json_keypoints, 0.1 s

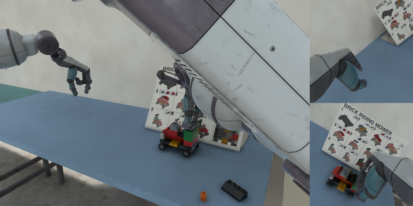R 591 -143 110, -2 8 -100, 100 5 -1, 33, tips 23 21 139, 24 94 139, 9 56 79. L 559 403 162, -1 1 -100, -100 10 1, 20, tips 21 -30 153, 23 -86 155, 9 -54 93. Base. Camera -119 -468 447, 79 53 -31, 56 -83 -1
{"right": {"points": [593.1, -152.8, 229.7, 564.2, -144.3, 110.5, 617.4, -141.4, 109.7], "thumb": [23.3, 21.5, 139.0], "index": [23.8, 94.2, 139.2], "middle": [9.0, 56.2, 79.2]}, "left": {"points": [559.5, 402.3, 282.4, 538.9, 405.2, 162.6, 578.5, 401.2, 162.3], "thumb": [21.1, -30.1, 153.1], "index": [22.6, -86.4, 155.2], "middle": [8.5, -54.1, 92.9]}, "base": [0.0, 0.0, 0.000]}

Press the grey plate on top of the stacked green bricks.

{"right": {"points": [592.3, -152.0, 227.9, 571.2, -143.2, 108.5, 609.4, -141.2, 108.0], "thumb": [23.6, 31.3, 136.8], "index": [24.9, 85.2, 137.2], "middle": [9.0, 56.2, 79.1]}, "left": {"points": [559.8, 402.1, 282.4, 539.1, 405.0, 162.5, 578.8, 401.1, 162.2], "thumb": [21.2, -29.9, 153.1], "index": [22.5, -86.1, 155.1], "middle": [8.4, -54.2, 92.6]}, "base": [0.2, 0.0, 0.000]}
